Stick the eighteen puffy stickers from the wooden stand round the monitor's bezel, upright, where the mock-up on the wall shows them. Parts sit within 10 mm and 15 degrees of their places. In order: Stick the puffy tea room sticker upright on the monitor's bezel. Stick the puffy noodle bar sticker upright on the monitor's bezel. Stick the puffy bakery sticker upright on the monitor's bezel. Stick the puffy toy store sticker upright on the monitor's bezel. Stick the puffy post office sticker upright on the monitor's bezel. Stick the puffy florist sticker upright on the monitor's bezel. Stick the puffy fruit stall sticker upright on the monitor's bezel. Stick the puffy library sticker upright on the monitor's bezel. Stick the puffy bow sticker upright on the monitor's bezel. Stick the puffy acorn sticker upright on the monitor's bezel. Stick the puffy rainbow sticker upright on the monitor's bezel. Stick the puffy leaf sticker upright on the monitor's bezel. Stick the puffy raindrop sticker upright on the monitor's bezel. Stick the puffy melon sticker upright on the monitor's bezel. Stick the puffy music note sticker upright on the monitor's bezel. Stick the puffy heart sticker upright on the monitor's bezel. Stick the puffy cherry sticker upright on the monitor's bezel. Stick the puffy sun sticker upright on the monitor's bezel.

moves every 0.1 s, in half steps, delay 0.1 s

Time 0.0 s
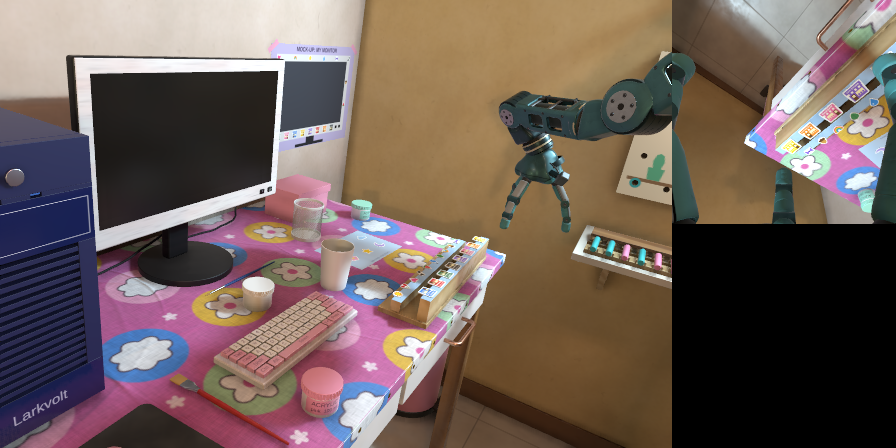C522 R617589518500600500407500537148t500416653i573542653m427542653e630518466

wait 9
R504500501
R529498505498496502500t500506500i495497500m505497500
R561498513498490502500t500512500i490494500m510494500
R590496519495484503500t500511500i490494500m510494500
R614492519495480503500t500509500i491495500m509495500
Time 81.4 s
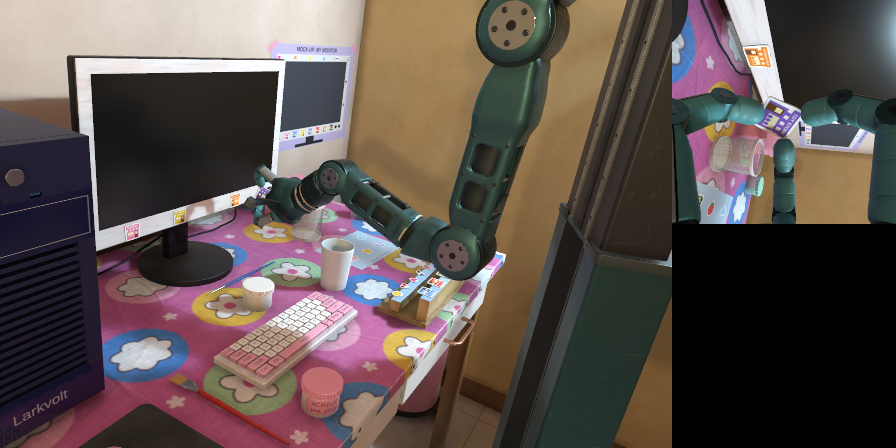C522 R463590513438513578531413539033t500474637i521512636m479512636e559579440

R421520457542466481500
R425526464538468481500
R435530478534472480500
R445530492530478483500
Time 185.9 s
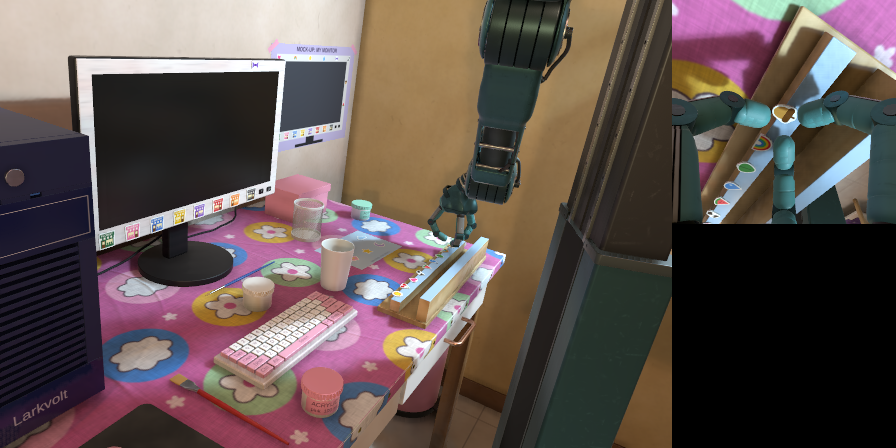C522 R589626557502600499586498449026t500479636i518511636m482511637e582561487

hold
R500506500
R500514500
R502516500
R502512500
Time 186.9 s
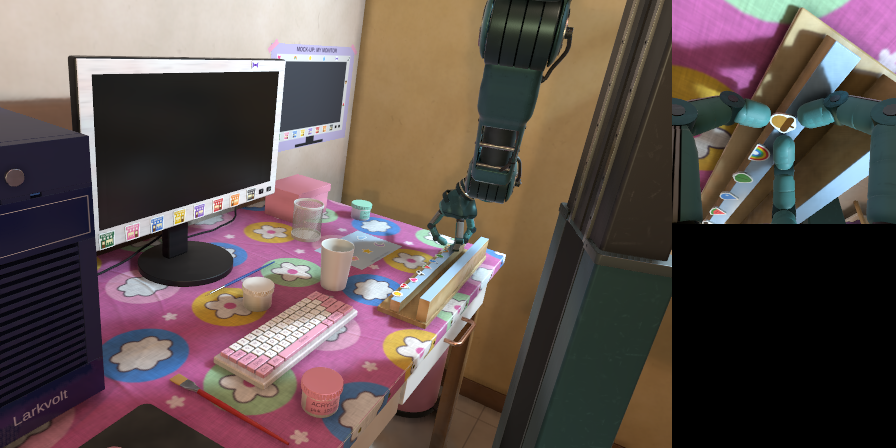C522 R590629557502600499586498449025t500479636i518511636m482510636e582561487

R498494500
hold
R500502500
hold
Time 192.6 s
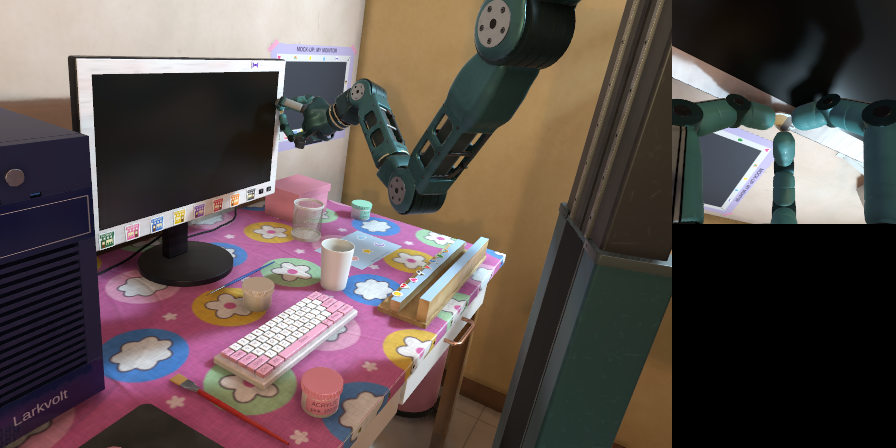C522 R470551558415499553501400499016t500483636i514508636m485508637e544567476

hold
hold
R500500500
hold
Rt500503498i497498498m504498498
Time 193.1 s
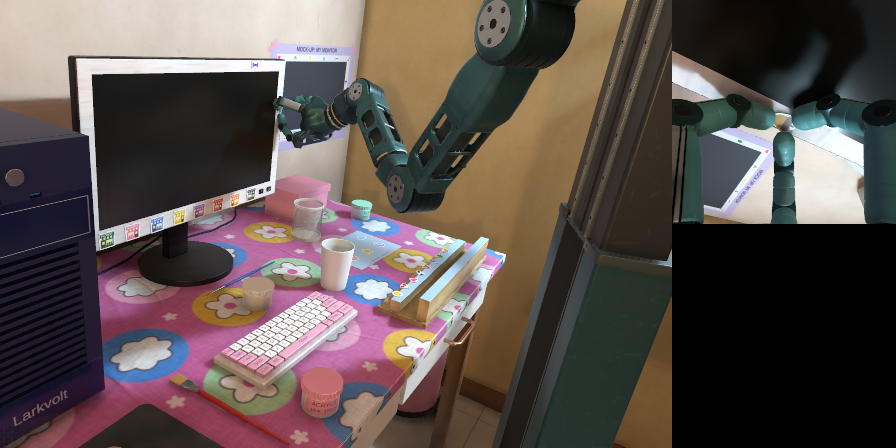C522 R469551559415499553501400499016t500483636i514508636m485508637e544567477

Rt500505497i494496496m506497496
Rt500506496i493496495m508496495
R498500502m508496495
R495500503m508496495
Rm508496495
Rm508496495
hold
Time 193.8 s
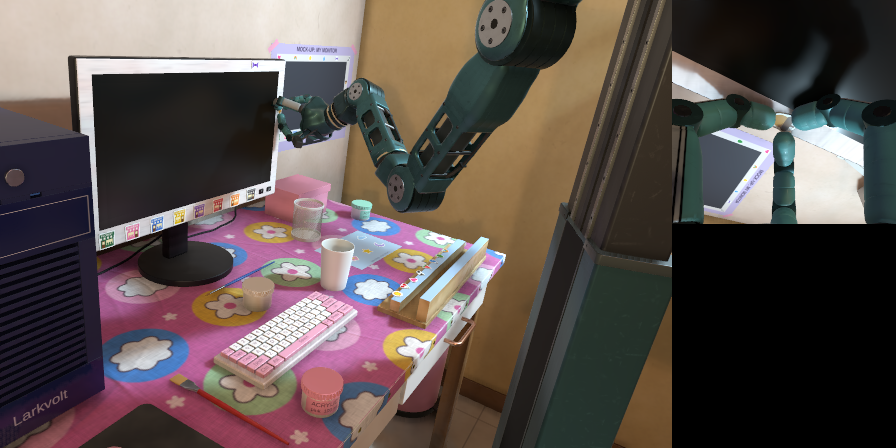C522 R469551559415498553501400499016t500483636i514508636m485508637e544567477

hold
R498502502
hold
hold
hold
R500500500
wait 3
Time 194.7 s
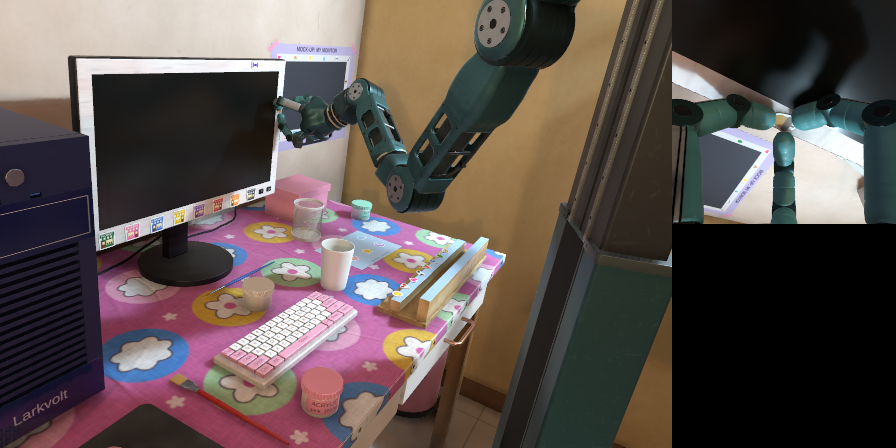C522 R469551559415499553501400499016t500483636i514508636m485508637e544567477

hold
Rt500503498i496498498m504498498
Rt500500499i499500500m501500500
Rt500499500i501500500m499500500
R498500502t500498500i501501500m499501500
Rt500499500
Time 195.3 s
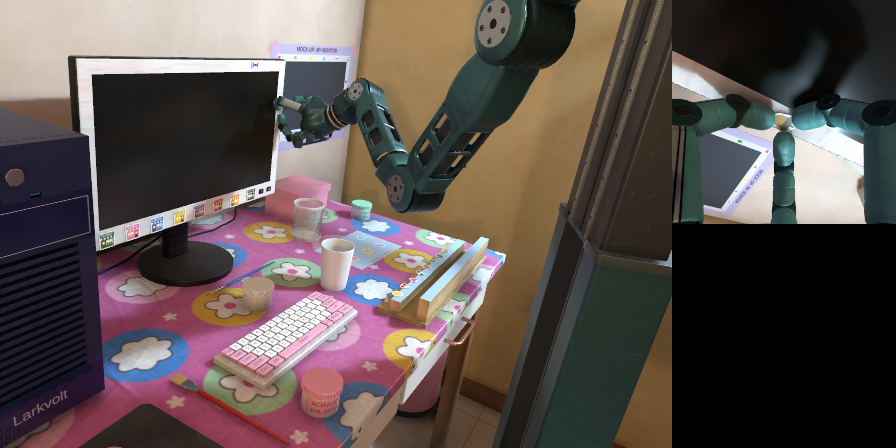C522 R469551559415499553501400499018t500482636i514508636m485509637e544567477

Ri502501500
R498500500
hold
hold
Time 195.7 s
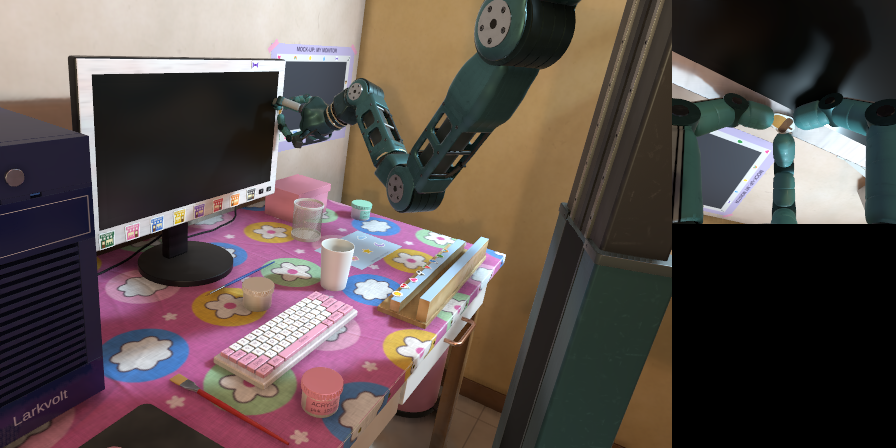C522 R469551559415499553501400499019t500482636i515509636m485509636e544567477

hold
hold
R498502500
hold
Ri501501501
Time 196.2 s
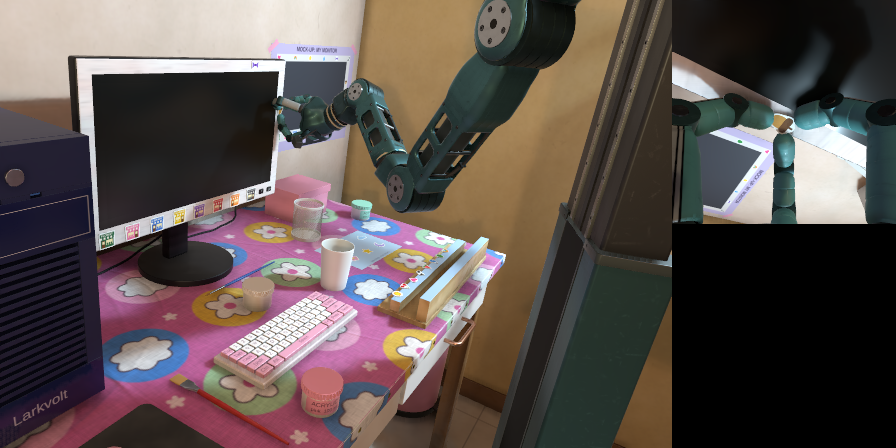C522 R469551559415498553501400499020t500482636i516509636m484509636e544567477

Rm499500500
hold
hold
hold
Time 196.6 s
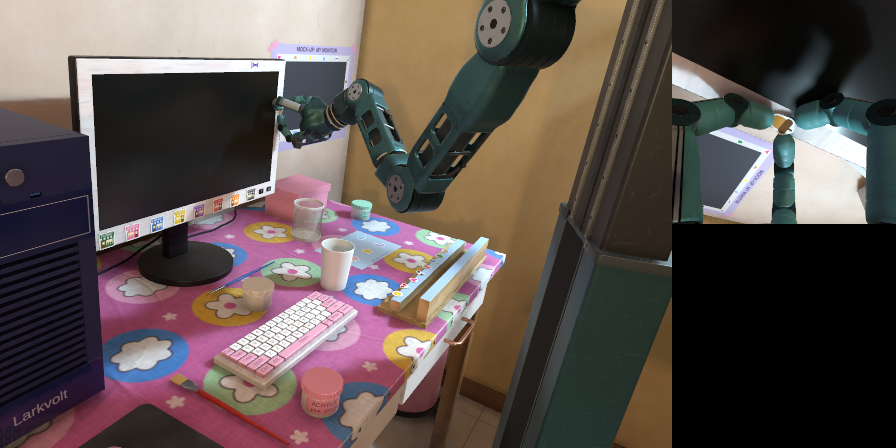C522 R469551559415498553501400499020t500482636i516509636m484509636e544567477

hold
hold
hold
hold
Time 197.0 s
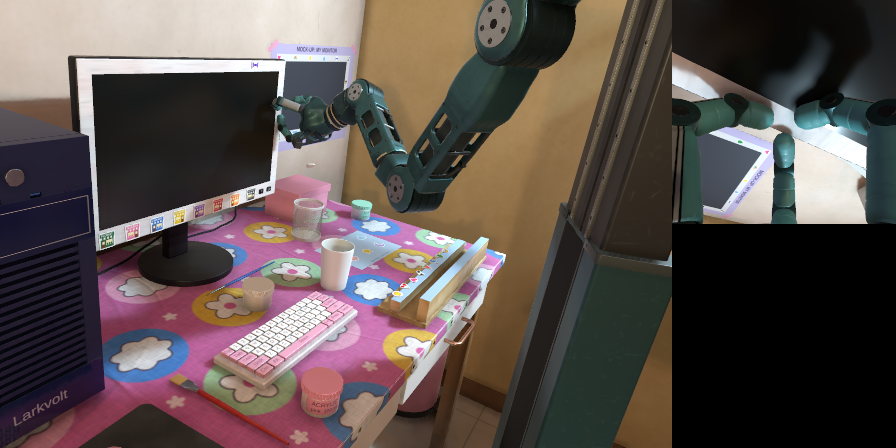C522 R469551559415498553501400499020t500482636i516509636m484509636e544567477

hold
hold
hold
R502502498t500494500i507504501m495503500
R511502494500498498500t500488501i513508501m490506500
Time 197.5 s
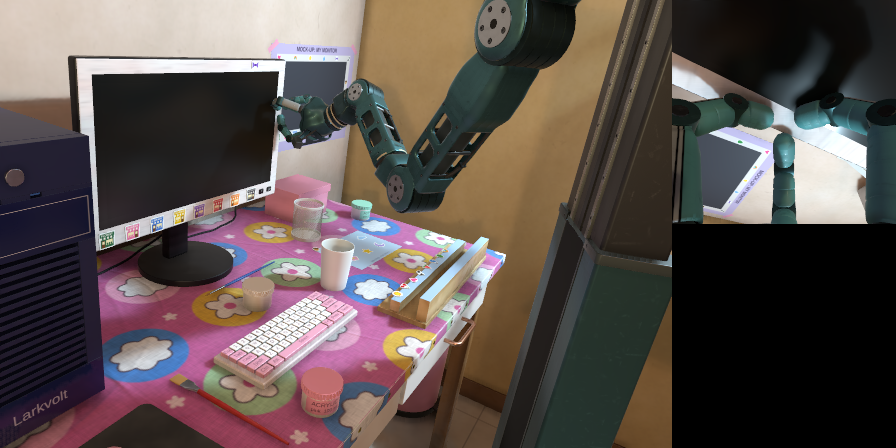C522 R469551559415498553501400499020t500482636i516509636m484509636e544567477

R530504483503496493500t500485503i516509504m486508504
R546508472506494487500t500486509i515508511m485509512
R559524466513488474500t500485514i513508514m484509515
R562542465516484460500t500484512i513508511m485509511
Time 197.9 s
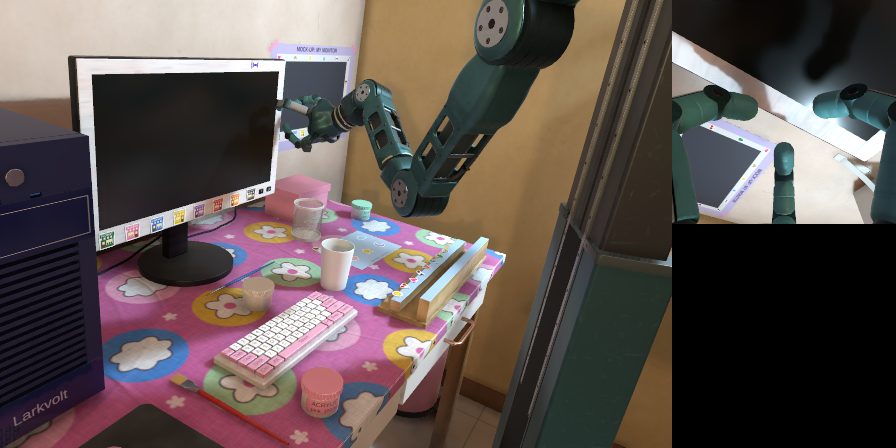C522 R476553554413503550494400496059t500464643i534520645m467519645e548570473

R552560471517480452500t500483506i514508505m485508505
R541572477518478448500t500484502i514508501m485508501
R536576482516478446500t500480500i515509500m485509500
R534576484516476446500t500480500i516509500m484509500
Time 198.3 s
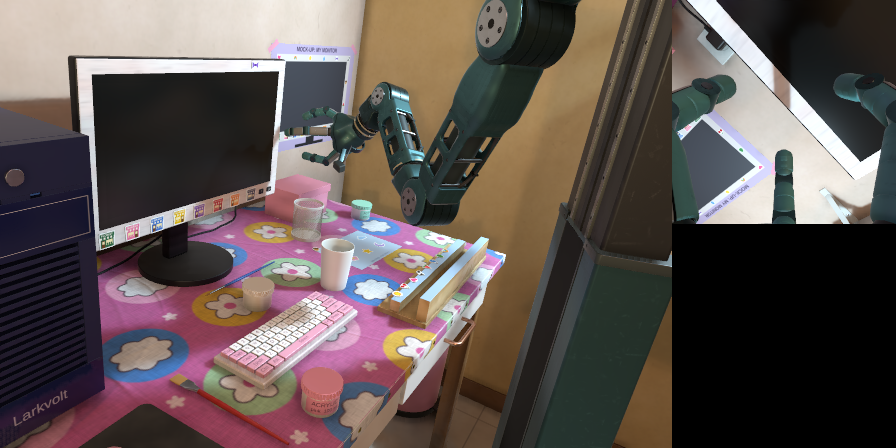C522 R487568548412530538461410479101t500442652i551530652m449530653e551571471

R531576485516474446500t500481500i516509500m484509500
R529576485514474446500t500486501i514508500m486508500
R525574488512474445500t500492500
R520572490510472445500t500494500
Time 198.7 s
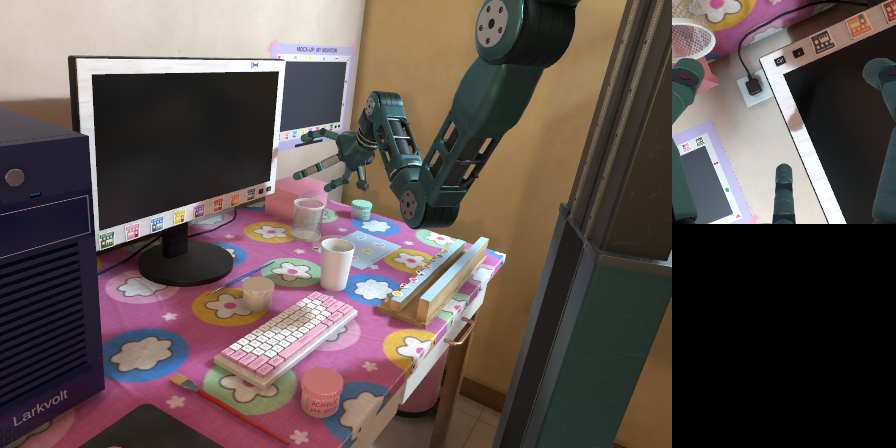C522 R495585544425560527435436460147t500419653i571541653m429541653e549572469

R514570490510470445500t500497499
R510568492510470445500
R504566489506468446500
R497562485500466447500
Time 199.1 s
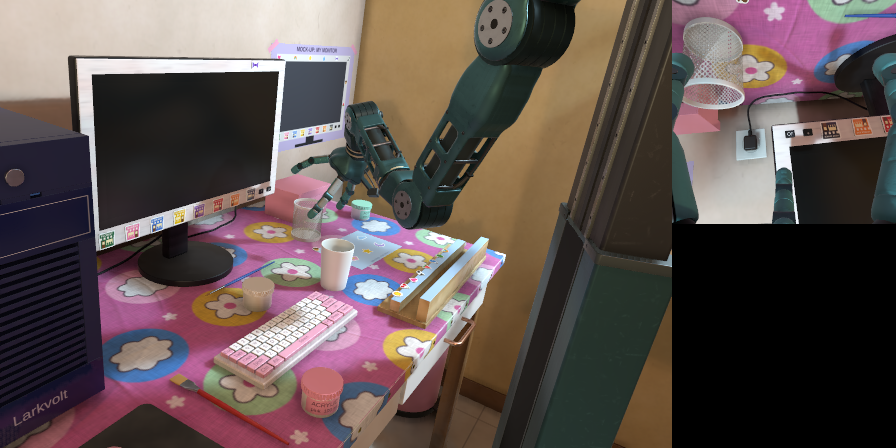C522 R498601542450585517426469440148t500415652i573542653m427542653e545571468

R486556485491466451500
R481548484483466458500
R478538488482468468500
R477528492480472478500
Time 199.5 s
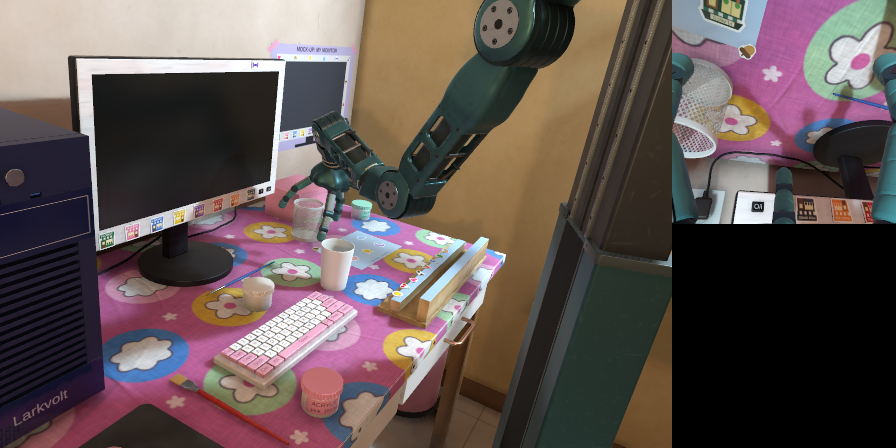C522 R496614538479598500437487423148t500415652i573542653m427542653e535566474

R481518492483478485500
R487512494485484491500
R493506497493490497500
R498502500
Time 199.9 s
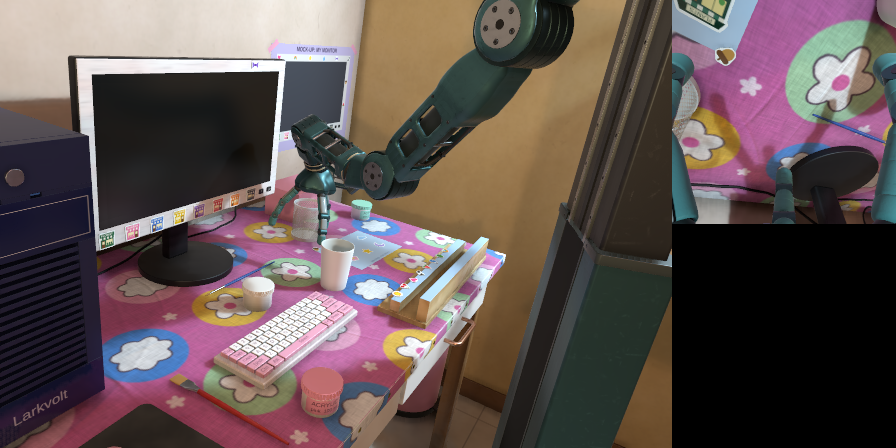C522 R493617536491598485448483416148t500415652i573542653m427542653e530561479

R500500500500500500500
hold
R500500500
R500504500
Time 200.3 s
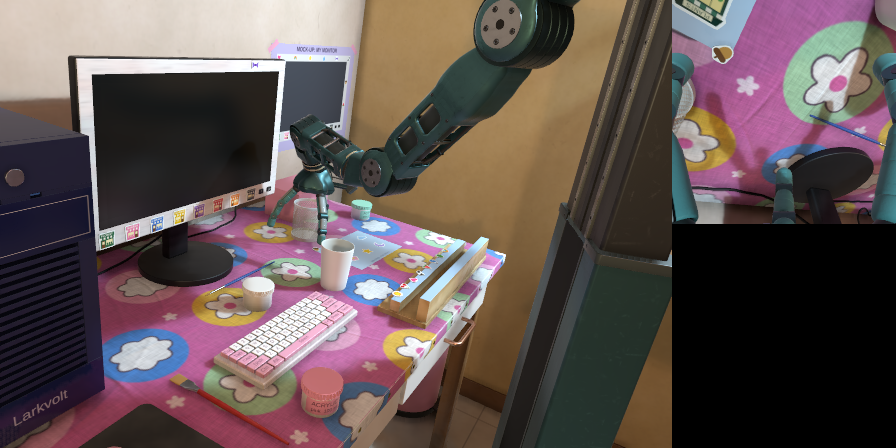C522 R493617536491598485449483416148t500415652i573542653m427542653e530561479

R498518500
R496532499
R496540501
R496544501
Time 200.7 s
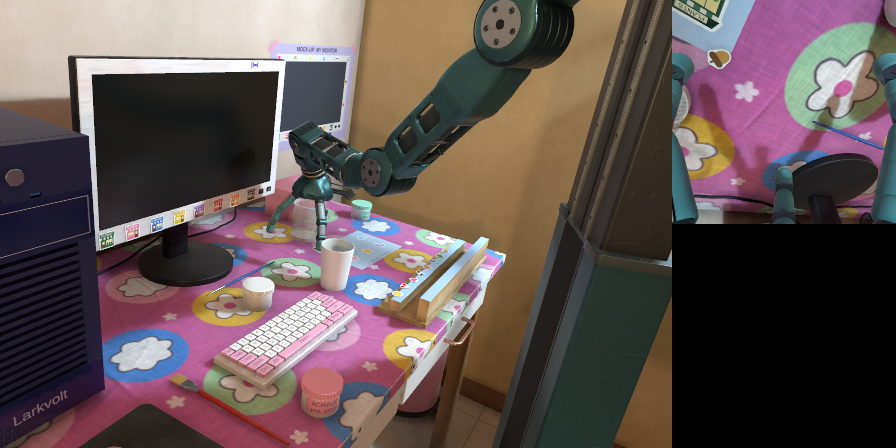C522 R492624536491598485449483416148t500415652i573542653m427542653e530560479

R496538501
R496528501
R498514500
hold
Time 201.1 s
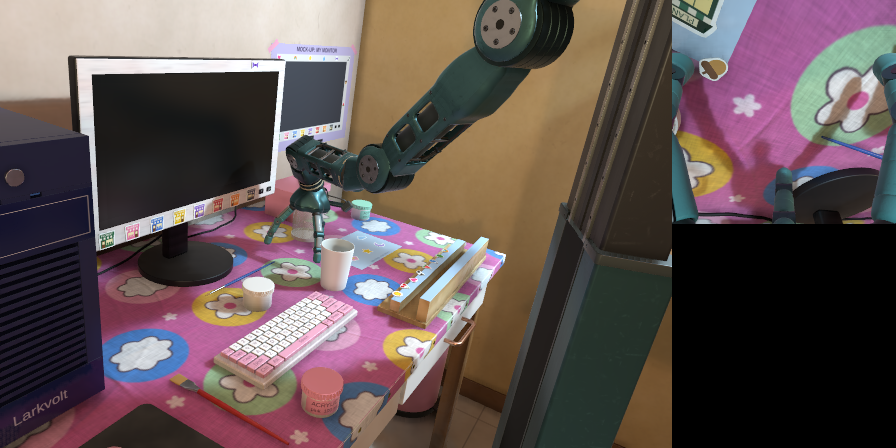C522 R492630537491598485449483416148t500415652i573542653m427542653e529559480

R500500500
hold
R500500500
R500502500
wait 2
R497500493
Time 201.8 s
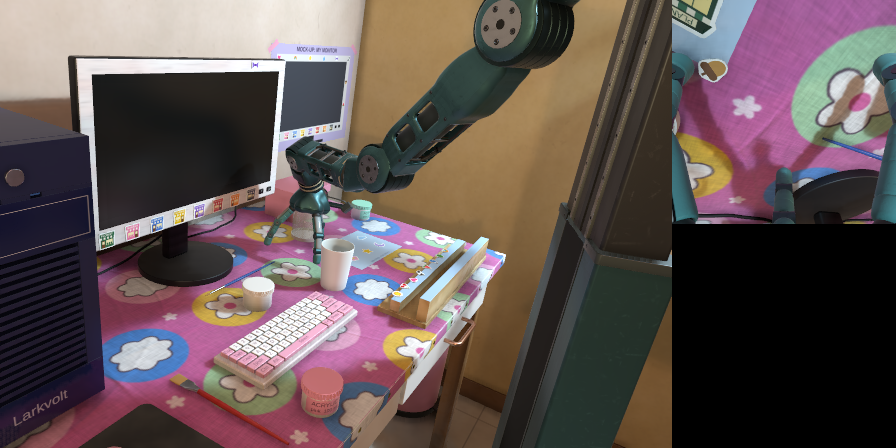C522 R492630537491599486448483416148t500415652i573542653m427542653e529559480

R494500487
R493500484t500501501
R493500484
R495500485
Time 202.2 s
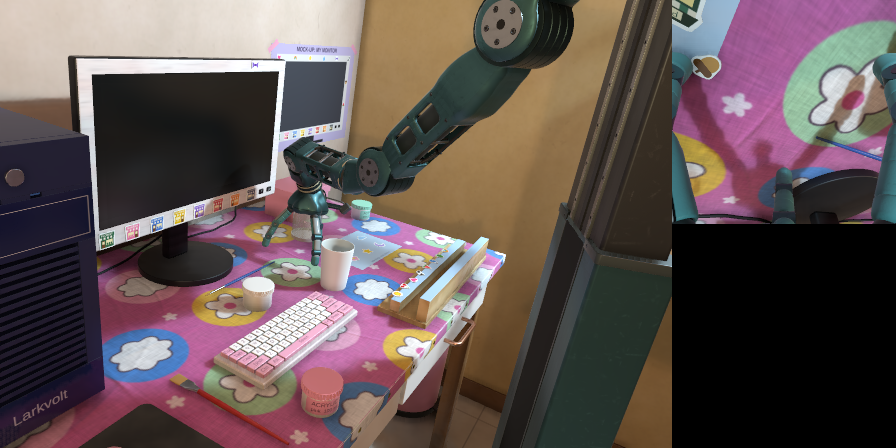C522 R490630534491599486449483416148t500415652i573542653m427542653e529561477

R495500485
R495500483t500502500
R493500484
R493500484
